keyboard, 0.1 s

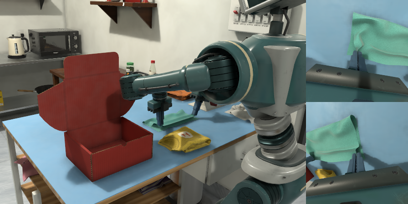R 235 540 1371, -28 94 -18, 73 34 59, 2. L 51 536 1223, 7 100 7, 77 -9 63, 2. Base. Camera 570, 1 33 94, 100 -3 0

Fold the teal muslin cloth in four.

R> f1 x2 L> f1 x2
